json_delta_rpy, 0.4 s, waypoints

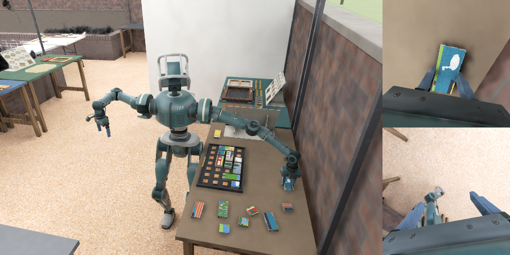R 198 -476 1044, -1 1 -100, -50 -87 0, 110. L 234 783 840, 1 -1 -100, -9 100 -1, 49. Base. Camera 1584 477 1983, -84 -20 -50, -22 97 -1

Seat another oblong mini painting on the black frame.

{"left": {"position": {"x": 1.7, "y": -9.4, "z": 58.8}, "rotation": {"roll": 0.1, "pitch": 0.1, "yaw": -4.0}, "grip": 0.37}}
